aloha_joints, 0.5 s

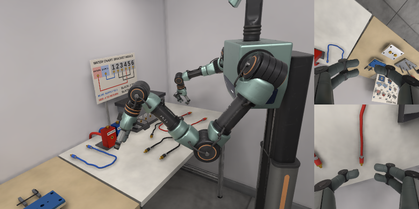R joints -13 71 78 54 -77 36, 337 -705 114, -12 -31 -94, 74 -66 12, 30, tips 0 -24 130, 12 23 130, -12 23 130. L joints 27 -3 111 -2 -112 -90, 579 219 274, 43 -2 -90, 0 100 -2, 30, tips 0 24 130, 12 -23 130, -12 -23 130. Torso joints 853. Base. Camera 313 921 689, 14 -93 -34, -99 -13 -6
[0.474, -0.053, 1.938, -0.036, -1.962, -1.579, 0.24, 0.000, 0.024, 0.130, 0.012, -0.023, 0.130, -0.012, -0.023, 0.130, -0.225, 1.240, 1.360, 0.948, -1.352, 0.624, 0.24, 0.000, -0.024, 0.130, 0.012, 0.023, 0.130, -0.012, 0.023, 0.130, 0.853, 0.000, 0.000, 0.000]

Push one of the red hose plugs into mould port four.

[0.474, -0.052, 1.937, -0.035, -1.961, -1.579, 0.24, 0.000, 0.025, 0.129, 0.012, -0.023, 0.131, -0.012, -0.023, 0.131, -0.183, 1.112, 1.232, 0.816, -1.312, 0.528, 0.24, 0.000, -0.025, 0.129, 0.012, 0.023, 0.130, -0.012, 0.023, 0.130, 0.853, 0.000, 0.000, 0.000]
